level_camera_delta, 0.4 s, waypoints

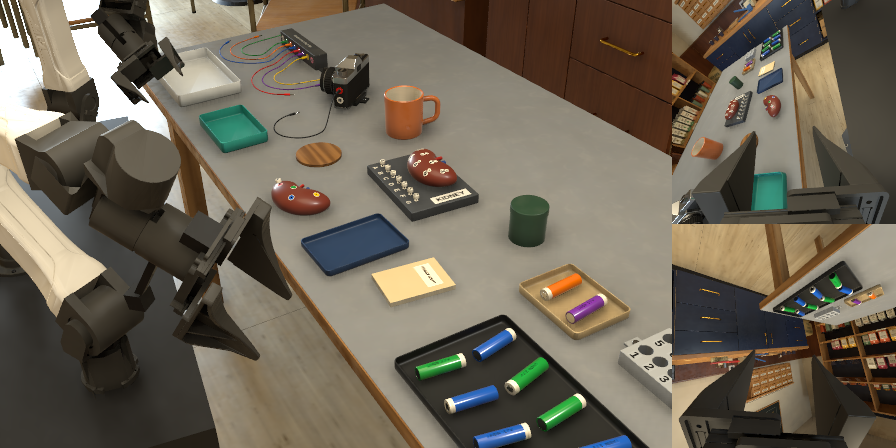R -99 513 581, 82 53 -22, 39 -23 89, 75. L -341 540 1258, 61 48 -63, -79 44 -44, 75. Camera 720, -3 56 83, 100 5 0

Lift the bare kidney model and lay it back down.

R502500503499496501500
